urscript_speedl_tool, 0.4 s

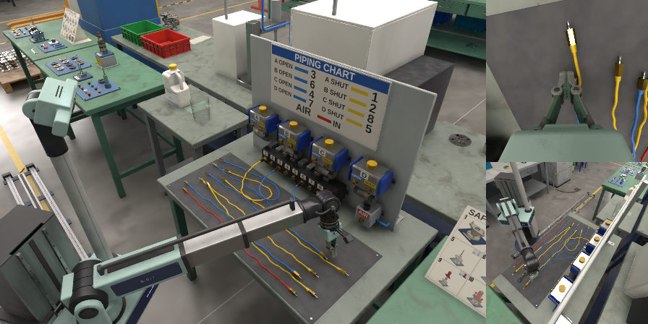R 290 1088 842, 14 97 -21, -83 0 -55, 0. Base. Camera 1125, -3 61 80, 100 4 0

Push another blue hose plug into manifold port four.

speedl(in_tool([-0.002, 0.022, 0.026, -0.01, 0.00, 0.00]), a=5)
rq_move(175)
set_base([0.000, 0.000, 0.000])
